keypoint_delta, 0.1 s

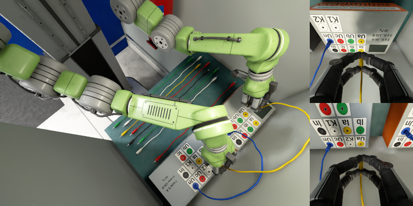R 190 545 -42, 35 85 -39, 74 0 67, 0, tips 18 -3 145, 18 6 147, -18 6 146, -18 -9 145. L 343 545 160, 34 87 -37, 74 -1 67, 0, tips 18 4 145, 18 -5 145, -18 -8 145, -18 8 145. Base. Camera 746, -6 95 30, 100 6 0

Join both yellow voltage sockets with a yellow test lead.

R499527500501500501501500501t500536470i500449449m500450452r500548456 L500527499499500500499500500t500465471i500548452m500547457r500453457
